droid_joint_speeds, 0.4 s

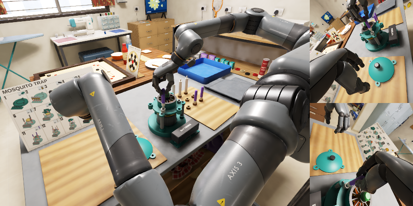R joints 99 32 -79 91 -98 54 -143, 470 184 240, 0 1 -100, 65 76 1, 7, tips 17 31 123, 24 54 124, 6 55 125, -13 42 57. L joints -19 68 36 116 102 -84 -38, 420 447 204, 0 0 -100, -64 77 0, 45, tips 17 -16 124, 26 -78 125, 6 -78 124, -15 -78 121. Torso joints 603. Base. Camera -22 574 598, 68 -48 -55, -60 -80 -4

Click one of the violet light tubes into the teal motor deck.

[0.02, -0.07, -0.06, -0.02, -0.08, 0.01, 0.04, 1.00, 0.000, 0.000, 0.000, 0.000, 0.000, 0.000, 0.000, 0.000, 0.000, 0.000, 0.000, 0.000, 0.00, 0.00, 0.00, 0.00, 0.00, 0.00, 0.00, 0.53, 0.000, 0.000, 0.000, 0.000, 0.000, 0.000, 0.000, 0.000, 0.000, 0.000, 0.000, 0.000, 0.000, 0.000, 0.000, 0.000]
